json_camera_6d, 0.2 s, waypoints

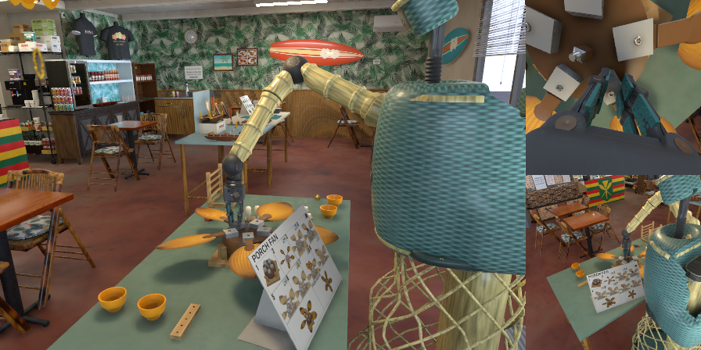R -112 183 1541, 2 96 28, -100 -1 9, 22. Base. Camera 1491, -2 -96 -27
{"arm": {"position": [-0.112, 0.183, 1.541], "rotation": [-0.093, 0.279, -0.956, -0.996, -0.008, 0.094], "gripper": 0.022}, "base": [0.000, 0.000, 0.000]}

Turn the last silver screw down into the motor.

{"arm": {"position": [-0.105, 0.183, 1.543], "rotation": [0.370, 0.252, -0.894, -0.929, 0.118, -0.351], "gripper": 0.022}, "base": [0.000, 0.000, 0.000]}
